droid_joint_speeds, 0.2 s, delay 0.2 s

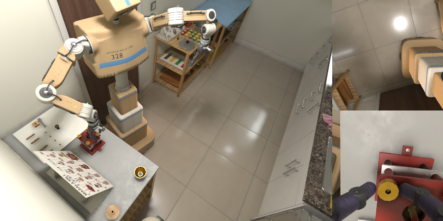R joints 59 59 -96 104 -60 -23 -160, 280 -376 143, 0 0 -100, 34 -94 0, 27, tips 0 -22 146, 0 21 146. L joints 126 -13 104 91 84 34 -76, 385 414 504, 0 0 -100, 0 -100 0, 126, tips 0 75 146, 0 -74 147. Torso joints 743. Base. Camera 1000 -517 1305, -41 45 -79, 64 76 10

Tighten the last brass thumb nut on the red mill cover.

[-0.16, 0.01, 0.22, -0.02, -0.08, -0.04, 1.56, 0.95, 0.000, 0.011, -0.009, 0.000, -0.023, -0.013, 0.00, 0.00, 0.00, 0.00, 0.00, 0.00, 0.00, 0.00, 0.000, 0.000, 0.000, 0.000, 0.000, 0.000, 0.000, 0.000, 0.000, 0.00]
